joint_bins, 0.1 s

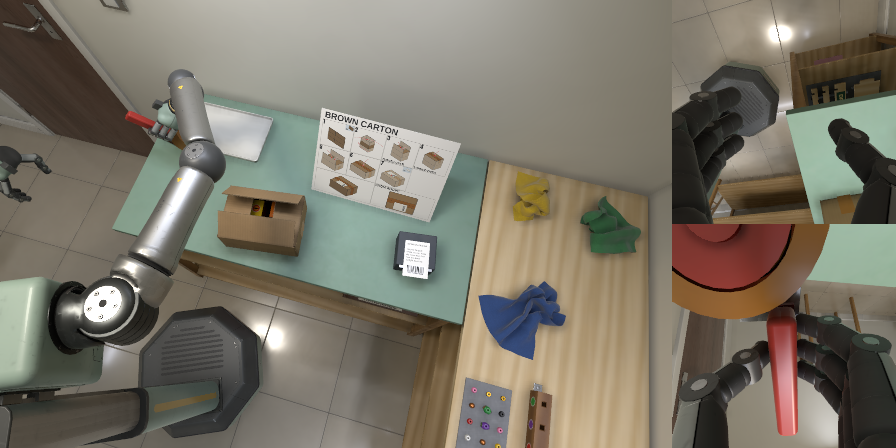R joints 84 30 -96 50 -55 38 -52, 717 -155 168, 10 67 -73, -99 16 0, 16, tips 0 -18 144, 23 16 146, 0 16 146, -23 15 146. L joints 114 32 -118 100 -72 20 -64, 536 177 228, -4 -3 -100, 76 -65 -1, 74, tips 0 48 145, 23 -43 147, 0 -43 147, -23 -43 147. Torso joints 801. Base. Camera -72 -624 1224, 34 -4 -94, -13 -99 0

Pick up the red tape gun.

114 145 148 148 141 111 146 2 128 128 128 128 128 128 128 128 128 128 128 128 128 128 128 128 128 128 128 148 128 128 128 128 127 128 128 128 128 128 128 128 128 128 128 128
